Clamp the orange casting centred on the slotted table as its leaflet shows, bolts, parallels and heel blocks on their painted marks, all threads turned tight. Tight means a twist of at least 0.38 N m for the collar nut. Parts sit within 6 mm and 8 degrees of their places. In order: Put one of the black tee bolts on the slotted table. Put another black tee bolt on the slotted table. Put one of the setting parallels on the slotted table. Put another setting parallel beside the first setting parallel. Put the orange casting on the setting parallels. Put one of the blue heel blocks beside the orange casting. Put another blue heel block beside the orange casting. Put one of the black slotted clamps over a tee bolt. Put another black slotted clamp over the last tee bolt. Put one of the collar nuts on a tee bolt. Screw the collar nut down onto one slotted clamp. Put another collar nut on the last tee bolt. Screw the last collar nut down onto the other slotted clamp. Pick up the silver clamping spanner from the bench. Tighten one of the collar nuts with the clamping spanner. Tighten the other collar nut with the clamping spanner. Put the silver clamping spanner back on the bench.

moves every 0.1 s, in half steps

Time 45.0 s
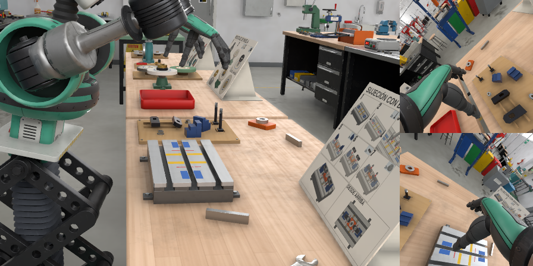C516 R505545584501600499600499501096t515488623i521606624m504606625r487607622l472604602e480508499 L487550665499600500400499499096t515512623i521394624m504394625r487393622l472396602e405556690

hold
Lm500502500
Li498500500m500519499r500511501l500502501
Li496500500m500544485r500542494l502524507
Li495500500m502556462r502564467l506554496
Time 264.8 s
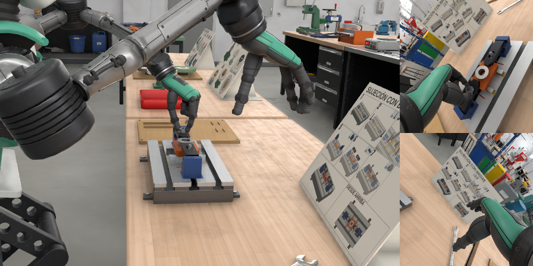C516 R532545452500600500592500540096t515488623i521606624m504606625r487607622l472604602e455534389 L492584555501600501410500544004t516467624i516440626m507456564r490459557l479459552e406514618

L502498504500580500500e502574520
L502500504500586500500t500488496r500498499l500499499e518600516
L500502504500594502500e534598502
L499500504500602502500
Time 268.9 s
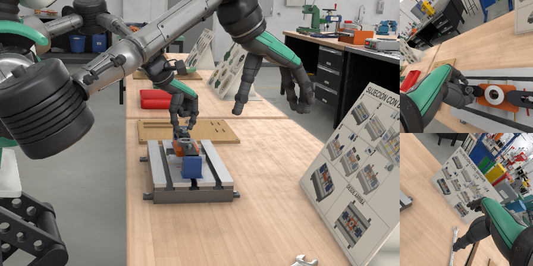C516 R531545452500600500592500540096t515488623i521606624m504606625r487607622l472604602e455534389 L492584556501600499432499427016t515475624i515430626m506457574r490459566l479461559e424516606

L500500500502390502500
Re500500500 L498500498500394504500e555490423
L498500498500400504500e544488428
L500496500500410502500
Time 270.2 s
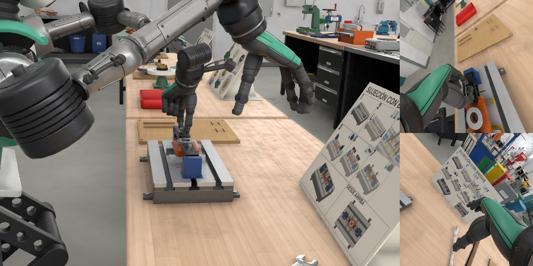C516 R531545452500600500592500540096t515488623i521606624m504606625r487607622l472604602e455534389 L492583556500600500537500407016t515475624i515430626m506457574r490459566l479461559e439513584

L498502500500496500500t500496500i501507499
L498502500500494500500
L498502500
L500502500500502500500t500496500i500504500
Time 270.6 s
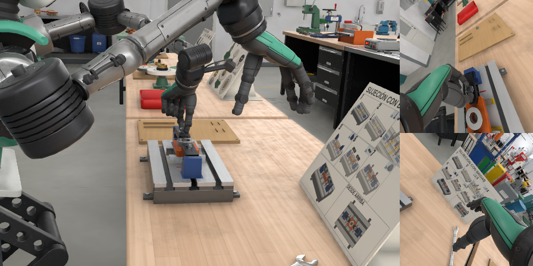C516 R532545452500600500592500540096t515488623i521606624m504606625r487607622l472604602e455534389 L492584556500600500539500408010t515472624i516436625m506457574r490459566l479461559e439514584

L500500500500506500500i500503500
L498500502500508500500t500497500i500503500
L498498500500520500500t499497500i499499500
L500500500500538500500t499496500e487484512
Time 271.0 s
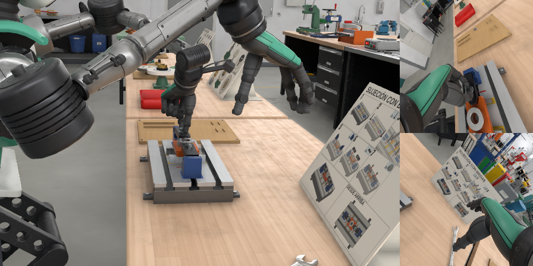C516 R531545452500600500592500540096t515488623i521606624m504606625r487607622l472604602e455534389 L492584556500600500532500405006t516469624i516438625m506457574r490459566l479461559e438513585

L500498498500562500500t500497499i501504499
L500498500502580500500t501494498i502511497m500500497r500500497l500500498
L500498498502594498500t501490496i502515495e457470546
L500498500500604498500i502513496m500500497r500500497l501500497
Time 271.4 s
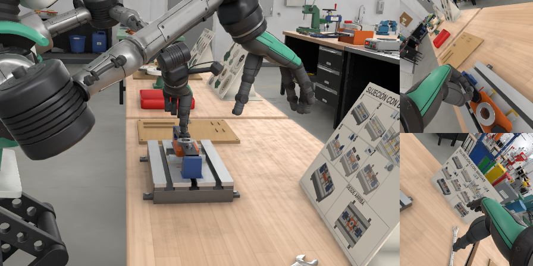C516 R532545452500600500592500540096t515488623i521606624m504606625r487607622l472604602e455534389 L492584556500600500482500402005t516468624i516440625m506457572r490459564l479460558e433509591

L498496498500608498500t500488496m500500497r500500497
L498496498500608498500m500500497r500500497l501499498e434494571
L498498498502608498500t500488497m500500497l500500498
L498496500502608498500m500500497r500500497l500500498e426512570
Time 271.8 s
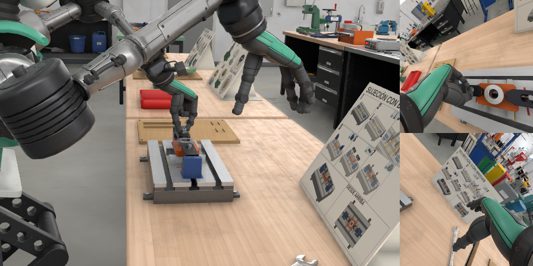C516 R532545452500600500591500540096t515488623i521606624m504606625r487607622l472604602e455534389 L492584556500600500419500441004t516467624i516440625m506456569r490460561l479460555e421507605

L498498500500608498500
L500496502500606500500m500500497r500499497l500499498e430524557
L500496502500600498500
L502496502500592498500m500500497r500499498l500499498
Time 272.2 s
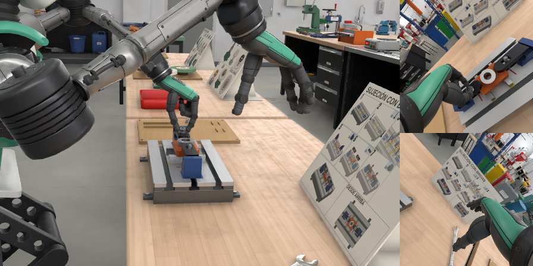C516 R531545452500600500592500540096t515488623i521606624m504606625r487607622l472604602e455534389 L492584556499600501400499501004t516467624i516440625m506456566r490459558l479460553e408512616

L502496502498586498500
L502496502498582500500m500499498r499499498l500499499
L502496502498580500500e504570518
L502498502500586500500e518596514
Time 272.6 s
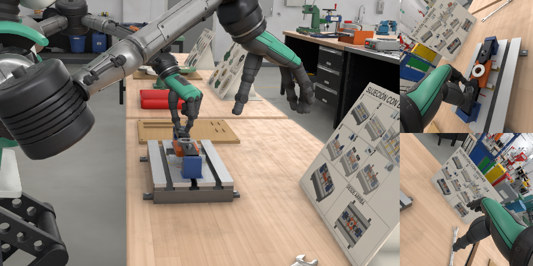C516 R531545452500600500592500540096t515488623i521606624m504606625r487607622l472604602e455534389 L492584555500600501422499563005t516467624i516440625m506456563r490458556l478458551e406521620

L500500504500596500500
L498500502500604500500
L500498500500608500500
L500500498502610500500
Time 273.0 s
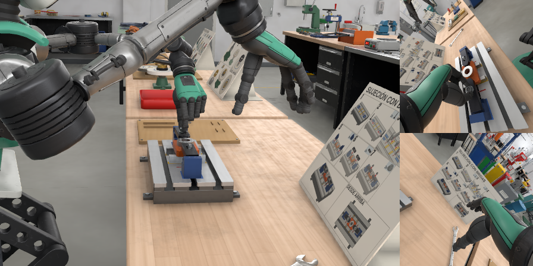C516 R531545452500600500592500540096t515488623i521606624m504606625r487607622l472604602e455534389 L492584556500600500471500596005t516467624i516440625m506455563r490458556l478458551e415535617

L500500498502610500500
L500500498502604500500e578504434
L500500498502594502500e570488433
L500498498502574502500
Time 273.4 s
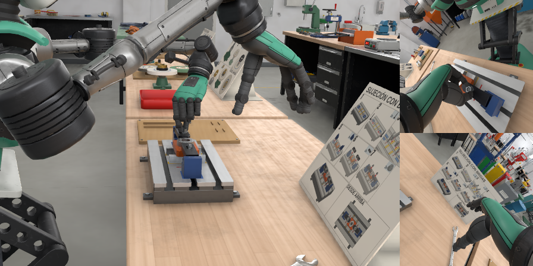C516 R532545452500600500592500540096t515488623i521606624m504606625r487607622l472604602e455534389 L492584555501600499549500587005t516467624i516440625m506455563r490458556l478458551e430536605

L500498498502554502500
L500498500504534500500
L500500500504518500500
hold
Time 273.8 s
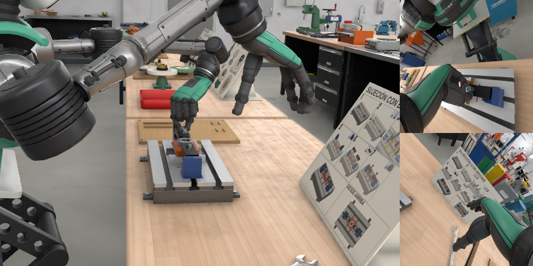C516 R532545452500600500592500540096t515488623i521606624m504606625r487607622l472604602e456534390 L492584555500600500571500571004t516467624i516440625m506455563r490458556l478458551e435536599

L498498500500502500500
hold
hold
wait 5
L500496500500498500500t500493498i501508498r500499500
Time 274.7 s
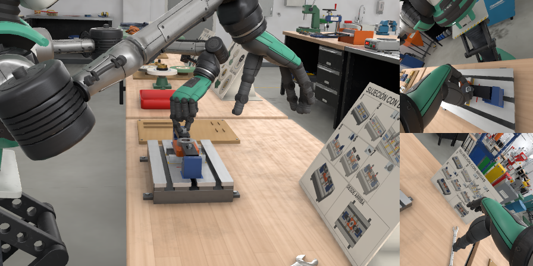C516 R532545452500600500592500540096t515488623i521606624m504606625r487607622l472604602e456534389 L492584555500600500571500570004t516467624i516440625m506455563r490458556l478458551e435536599

L500496500500496500500t500498500i500502500r500499500
L498496500500494500500t500501500i500499500r500501500e497492504
L498496500500490500500t500501500i500499500r500501500
L500496500500476500500t500502499i500498499
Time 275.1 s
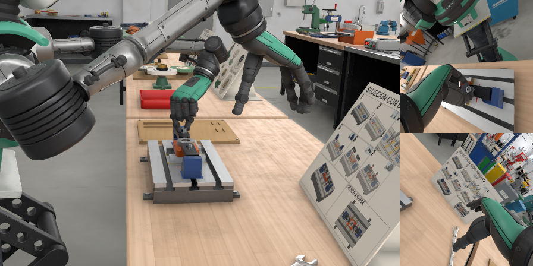C516 R532545452500600500592500540096t515488623i521606624m504606625r487607622l472604602e456534389 L492584555500600500569500572007t516469625i516438626m506455563r490458556l478458551e434535600

L500498500500460500500t500502500i500498500
L498500502500438500500t500506500i500494500m500500502r500500502l500501501
L498500502500420500500m500501505l500500503e443496557
L498498502498406500500i499496500m500501504r500501506l500501504
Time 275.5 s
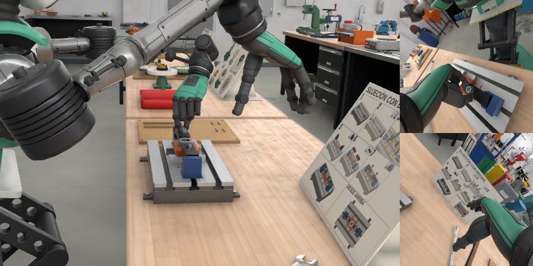C516 R532545452500600500592500540096t515488623i521606624m504606625r487607622l472604602e455534389 L492584555500600501542499591012t516472624i516434625m506455564r490459557l478459552e427535608

L500496502498398498500i499498500m500501507r500501504e423484560
L500498500498394498500m500500503l501503504
L498498500498394498500r500500502l501502503
L498500498496398499500m500500502r500500502l501501503e435466532
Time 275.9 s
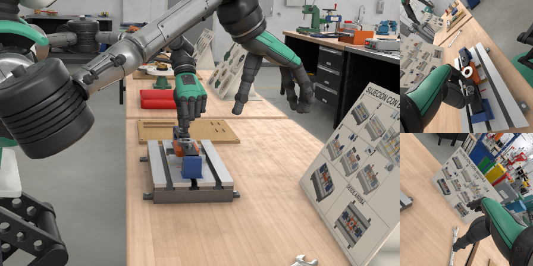C516 R531545452500600500592500540096t515488623i521606624m504606625r487607622l472604602e455534389 L492584555500600501465499594016t515475624i515431625m506457570r490460562l479461557e412532619

L500496498498402498500m500501503r500500502
L500498498498408498500r500500502l500500502
L500498498498410498500m500500502r500500502
L498500498498410500500r500500502
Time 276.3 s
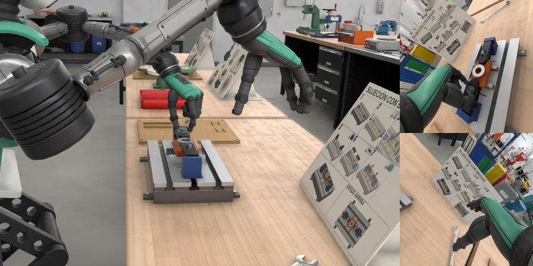C516 R531545452500600500592500540096t515488623i521606624m504606625r487607622l472604602e455534389 L492584555500600500415500553016t515475624i515431625m506458573r490460565l478461559e405523621

Re500500498 L498498498500404500500m500499501e517480488
L500500498500398500500
L502500500500394500500
L502500500500394502500e571478453
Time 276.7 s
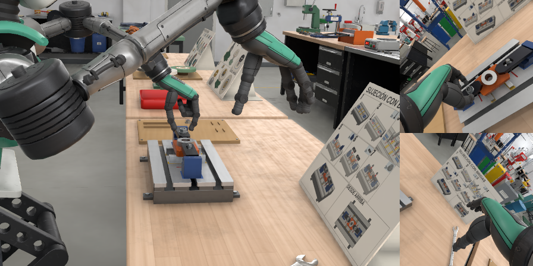C516 R531545452500600500592500540096t515488623i521606624m504606625r487607622l472604602e455534389 L492584555500600499400500497016t515475624i515431625m506457574r490460566l478461560e411520617

L502500500500392502500
L502498500502392502500e582480433
L500500500502392502500e579480424
L500500500500392502500e573486422
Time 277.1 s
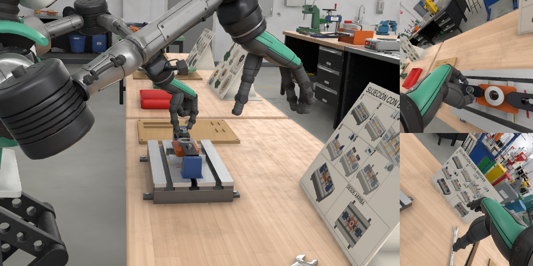C516 R531545452500600500592500540096t515488623i521606624m504606625r487607622l472604602e455534389 L492584556501600499435500424016t515475624i515431625m506457574r490460566l478461560e425516605

L500500500500390502500e563496426
Re504504500 L498502500500394504500e555488423
L500498500500402504500e544488428
L498498500500414504500e532498446
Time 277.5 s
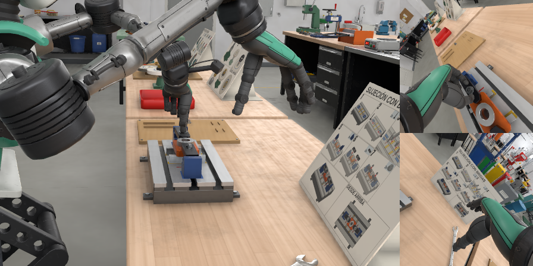C516 R532545452500600500592500540096t515488623i521606624m504606625r487607622l472604602e455534389 L492584556501600500493500400016t515475624i515431625m506457574r490460566l478461560e436514591

L498500498500436502500e521500459
L498498500500458502500e512492470
L500498500500476500500
L500498500500488500500
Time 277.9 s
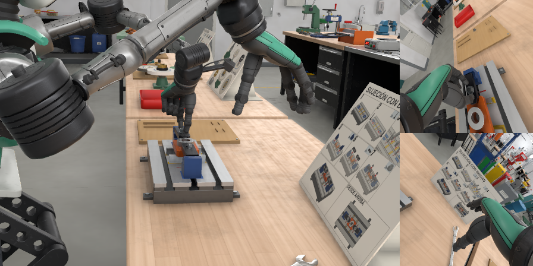C516 R531545452500600500592500540096t515488623i521606624m504606625r487607622l472604602e455534389 L492583556501600500535500406016t515475624i515431625m506457574r490460566l478461560e439513585

hold
L498500500
hold
hold
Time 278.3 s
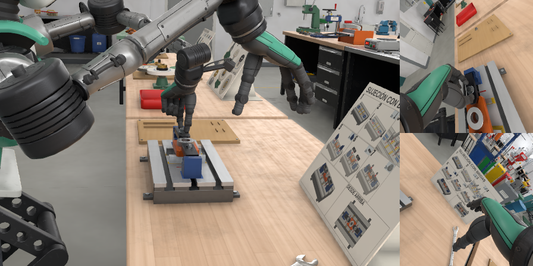C516 R531545452500600500592500540096t515488623i521606624m504606625r487607622l472604602e455534389 L492583556501600500537500407016t515475624i515431625m506457574r490460566l478461560e439513585

L498500500500486500500t500499500i500501500
L498502500498476500500t500495500i500505500e504494485
hold
L500502500500496500500i500505500e499484488
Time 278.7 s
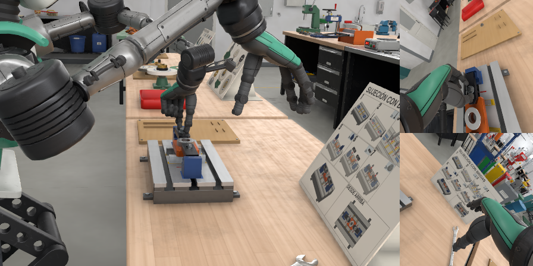C516 R531545452500600500592500540096t515488623i521606624m504606625r487607622l472604602e456535390 L492584556500600500546500411011t516472624i515434626m506457574r490460566l478461560e439513583

L498498500500504500500t499496500i500506500
L498500500500508500500i500505500
L498498500500520500500t500496500i501506500
L500500498500538500500t500501500i500503500
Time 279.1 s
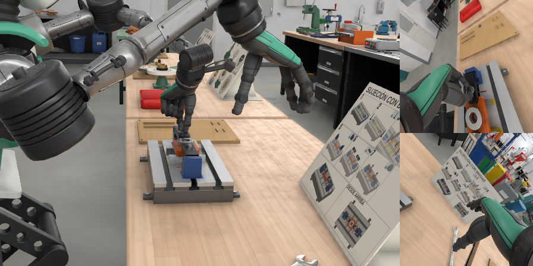C516 R531545452500600500592500540096t515488623i521606624m504606625r487607622l472604602e456535390 L491584556500600500540500409006t515469625i515439626m506457574r490460566l478461560e439511583

L500498498500560500500t500495499i501506498r500500499l501500499
L500498498502580500500t500490497i501510496m500500497r500500497l501500497
L500498500502598498500t500486496i502513495
L500498500502610498500m500500497r500500497
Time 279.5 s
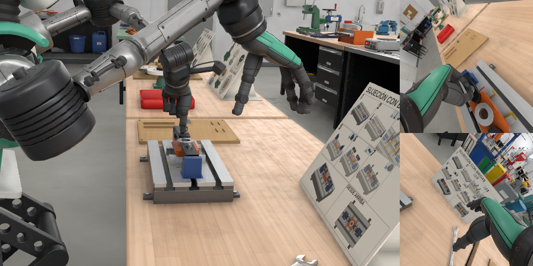C516 R532545452500600500592500540096t515488623i521606624m504606625r487607622l472604602e456535390 L492584556500600500490500401005t516468624i516441625m506457572r490460564l479461558e434507589

L500498500500616498500t500486496i502513496m500500497r500500497l501499497
L498498498500616500500t501487496m500500497e433492575
L498496498502616498500m500500497r500500497
L498496498502616498500m500500497r500500497l500500498e421508574
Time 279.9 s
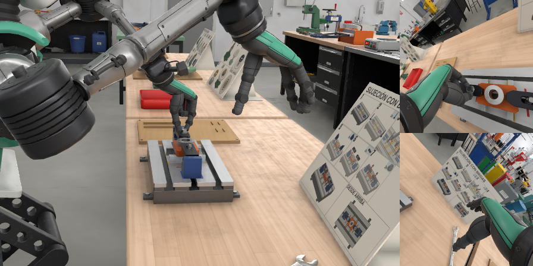C516 R532545453500600500591500540096t515488623i521606624m504606625r487607622l472604602e455534389 L492584556500600500421500438004t516467624i515440626m507456569r490460561l479460555e421506604

L498498500500616498500
L498496500500614498500t500489497m500500497r500499497l500500498e427530561
L500496500500604498500
L500496500500592498500m500500497l500499498
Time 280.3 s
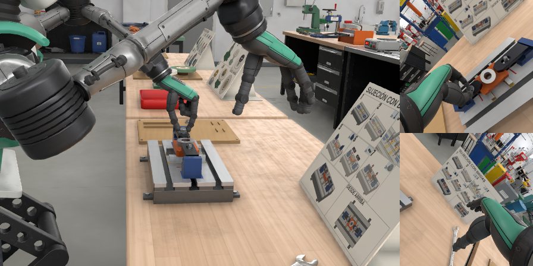C516 R532545453500600500592500540096t515488623i521606624m504606625r487607622l472604602e455534389 L492584556500600501401500511004t516467624i515439626m507456565r490459557l479460552e408511616

L500496498498584500500
L500496500498580500500m500499498r499499499l500499499e491554523
L500498500498580500500e501576522
L498498502500584500500i503516494r500498499l500499500e518596514
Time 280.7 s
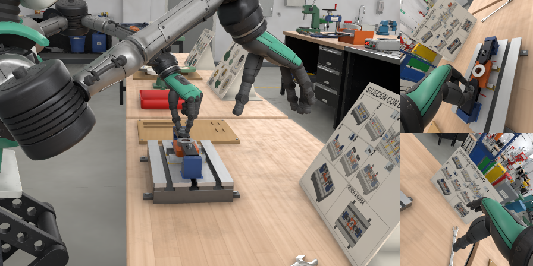C516 R532545452500600500592500540096t515488623i521606624m504606625r487607622l472604602e455534389 L492584555500600501422499563004t516467624i515439626m507455563r490458556l478459551e406521620

L498500502500596500500
L498502502500606502500
L498500500500614502500
L498500500500614500500t498490497i503516495
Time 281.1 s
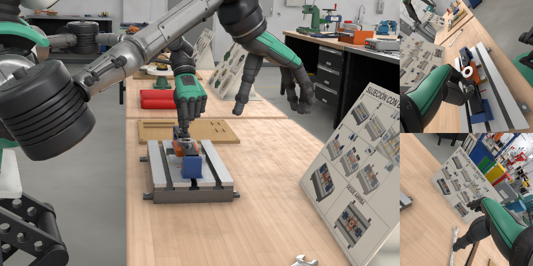C516 R532545452500600500592500540096t515488623i521606624m504606625r487607622l472604602e455534389 L492584555500600501482499598004t517466624i515438626m507455563r490457556l478458551e416535617

L496500500500604500500
L496500500502586500500t498493498i502513496e566504446
L496500500502564500500t498496499i501511497
L496498502502544500500t499494498i502512496
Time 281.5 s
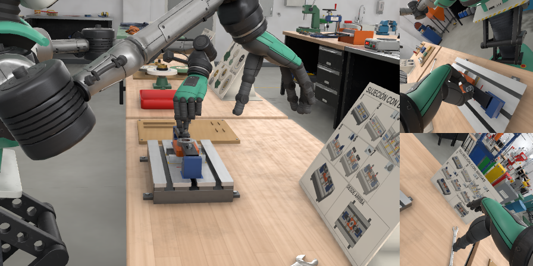C516 R532545452500600500592500540096t515488623i521606624m504606625r487607622l472604602e455534389 L492584555501600499541500591005t515467624i515439626m507455563r490457556l478458551e428537607

L496500502502524502500t499492497i502514495
L498500502502512502500t499490497i502515495
Lt500488496i503516495
hold
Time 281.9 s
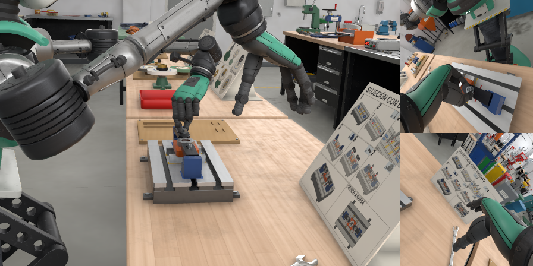C516 R532545452500600500592500540096t515488623i521606624m504606625r487607622l472604602e455534389 L492584555500600500552501585006t515468624i515439626m507455563r490457556l478458551e431537604

hold
Lt500492498i502510497
Lt500498499i500503499
Lt500501500i500499500
Lt500502500
Lt500502500i500499500
Lt500503500i499498499
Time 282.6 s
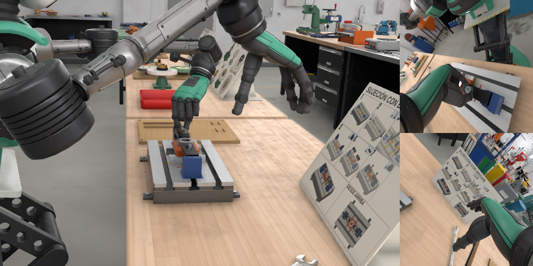C516 R531545452500600500592500540096t515488623i521606624m504606625r487607622l472604602e455534389 L492584555500600500552500585009t515470624i516436626m507455563r490457556l478458551e431537604

Lt500507500i499493499m500500502r500501502l500501501
Lt500505500i499493499m500503504r500503503l500501504
Li500496500m500501507r500502506l500501503
Lr500501504l501501505
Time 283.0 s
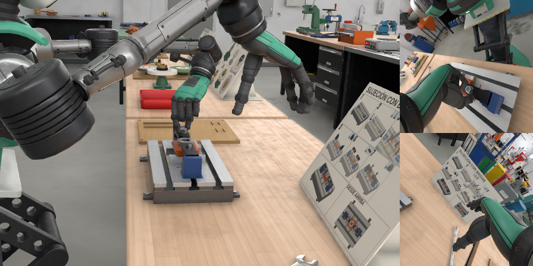C516 R531545452500600500592500540096t515488623i521606624m504606625r487607622l472604602e455534389 L492584555500600500552500586017t515475624i515430625m507457568r490460560l478460554e431537604

Lm499500506r500500503l500500503
Li500501500m499500505r500500502l500500503
Lm500500502r500500502l500500502
Lm500499502r500500502
Lr500500502
